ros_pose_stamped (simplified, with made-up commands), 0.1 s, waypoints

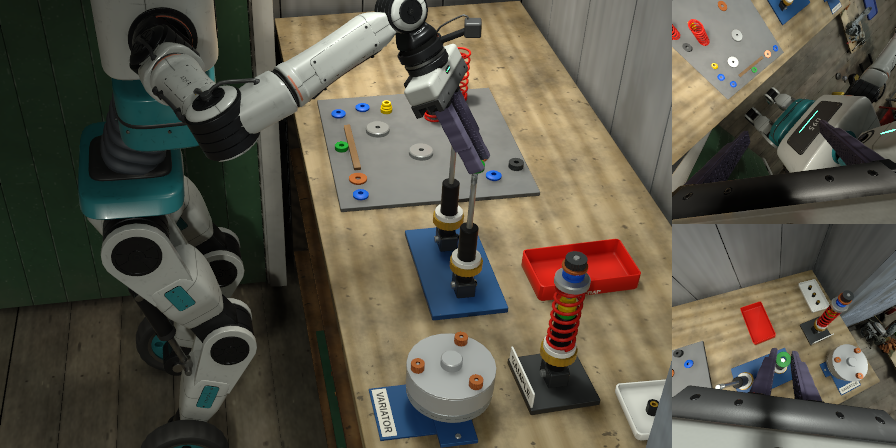R 503 -524 284, 43 -27 -86, -53 -85 0, 25. L 276 92 466, -28 -31 -91, -51 -76 42, 128. Base. Camera 76 -1685 1124, 14 77 -62, 98 -18 -1
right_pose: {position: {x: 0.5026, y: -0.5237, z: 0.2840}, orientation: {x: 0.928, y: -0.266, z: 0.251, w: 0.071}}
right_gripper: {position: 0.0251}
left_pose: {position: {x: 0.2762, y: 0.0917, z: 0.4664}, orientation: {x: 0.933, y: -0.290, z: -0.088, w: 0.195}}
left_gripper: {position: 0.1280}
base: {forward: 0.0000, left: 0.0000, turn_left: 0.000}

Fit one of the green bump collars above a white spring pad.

right_pose: {position: {x: 0.5026, y: -0.5239, z: 0.2623}, orientation: {x: 0.928, y: -0.266, z: 0.251, w: 0.071}}
right_gripper: {position: 0.0000}
left_pose: {position: {x: 0.2758, y: 0.0919, z: 0.4664}, orientation: {x: 0.933, y: -0.289, z: -0.089, w: 0.195}}
base: {forward: -0.0004, left: 0.0000, turn_left: 0.000}
